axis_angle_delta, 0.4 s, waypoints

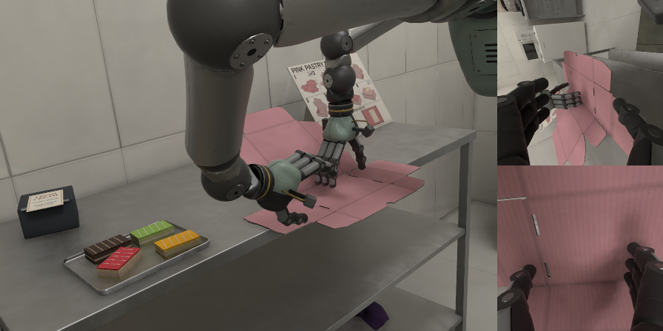R 485 -40 836, 0 -1 -100, 3 100 -1, 124, tips 0 -71 145, 23 70 147, 0 70 147, -23 70 147. L 353 227 894, 7 -91 -41, 20 42 -89, 88, tips 0 56 146, 23 -50 147, 0 -50 147, -23 -50 147. Base. Camera -222 851 1214, 74 -61 -29, -66 -75 -10

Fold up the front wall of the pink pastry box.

right position: 0.8 0.0 -2.1; rotation: -0.58 0.28 0.77 0.2; gripper: 12.3; thumb: 0.0 0.0 0.0; index: 0.0 0.0 0.0; middle: 0.0 0.0 0.0; ring: 0.0 0.0 0.0
left position: -2.9 0.5 0.8; rotation: -0.56 0.40 0.72 25.8; gripper: 9.0; thumb: 0.0 -0.1 -0.1; index: 0.0 -0.3 0.0; middle: 0.0 -0.3 0.0; ring: 0.0 -0.2 0.0
base: 0.0 0.0 0.0
